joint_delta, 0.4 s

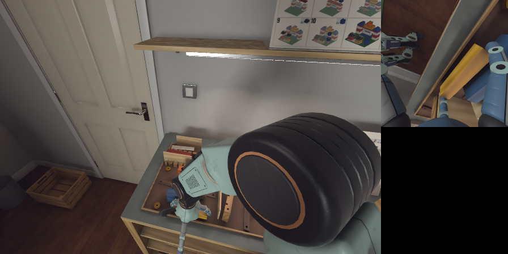R joints -43 30 118 -8 29 49, 309 298 908, 0 0 -100, 100 0 0, 142, tips 0 -112 126, 80 43 143, -80 43 142. Torso joints 307. Base. Camera 55 229 1573, 78 18 -60, 22 -98 0

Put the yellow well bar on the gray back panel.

R499493499502509499500t500500500i488498505m512497505 B500500500
